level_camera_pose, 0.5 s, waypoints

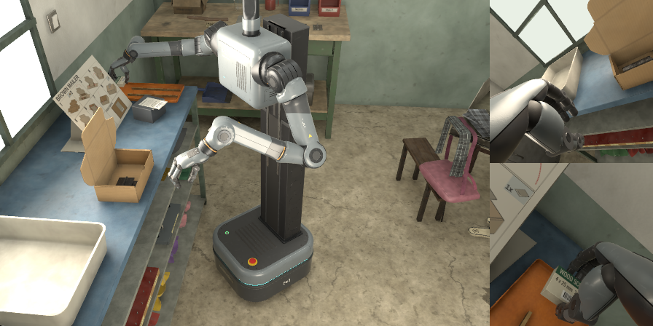R -670 1063 2101, -7 100 0, -100 -7 7, 45, tips 17 14 123, 26 76 125, 6 76 124, -15 76 121. L -229 966 1169, -20 98 -7, 93 21 31, 29, tips 16 -24 124, 26 -69 124, 6 -70 124, -15 -70 121. Base. Camera 1981, -1 61 79, 100 2 0
R333766775493600500400493507045t500500500i500500500m500500500r500500500 L443741542480598493593521531029t500500500i500500500m500500500r500500500 B500500500

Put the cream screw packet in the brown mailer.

R351750771493600500400493507031t501513498i499493499m500496499r500498500 L443741542480598493593521531030t499500500
